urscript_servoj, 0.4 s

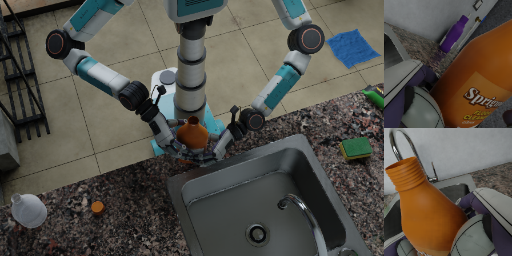R joints -3 54 -13 123 46 -36 73, 467 -188 1073, 24 78 -58, 95 -30 -2, 87, tips 15 -4 122, 21 98 121, 4 99 123, -12 99 119, -28 98 101. L joints 57 20 -95 76 9 16 130, 475 -177 1011, -39 -88 -26, -91 41 0, 53, tips 14 -8 124, 19 -76 123, 3 -77 124, -13 -76 120, -29 -73 108. Torso joints 567. Camera 1021 -416 2249, -44 19 -88, 35 94 2
servoj([-0.0492, 0.9344, -0.2193, 2.1452, 0.8002, -0.6298, 1.2818]) # right
rq_move(15) # right
set_thumb([0.015, -0.004, 0.122]) # right
set_index([0.021, 0.098, 0.121]) # right
set_middle([0.004, 0.099, 0.123]) # right
set_ring([-0.012, 0.099, 0.119]) # right
set_little([-0.028, 0.098, 0.101]) # right
servoj([0.9969, 0.3457, -1.6549, 1.3222, 0.1538, 0.2793, 2.2659]) # left
rq_move(108) # left
set_thumb([0.014, -0.008, 0.124]) # left
set_index([0.019, -0.076, 0.123]) # left
set_middle([0.003, -0.077, 0.124]) # left
set_ring([-0.013, -0.076, 0.120]) # left
set_little([-0.029, -0.073, 0.108]) # left
set_torso([0.567])

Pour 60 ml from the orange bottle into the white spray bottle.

servoj([-0.0355, 0.9043, -0.2367, 2.1383, 0.7720, -0.6425, 1.2817]) # right
set_index([0.021, 0.099, 0.121]) # right
set_little([-0.029, 0.098, 0.101]) # right
servoj([0.9992, 0.3479, -1.6556, 1.3269, 0.1549, 0.2782, 2.2682]) # left
rq_move(149) # left
set_thumb([0.015, -0.056, 0.105]) # left
set_index([0.021, -0.047, 0.116]) # left
set_middle([0.005, -0.055, 0.117]) # left
set_ring([-0.012, -0.067, 0.119]) # left
set_little([-0.026, -0.068, 0.108]) # left
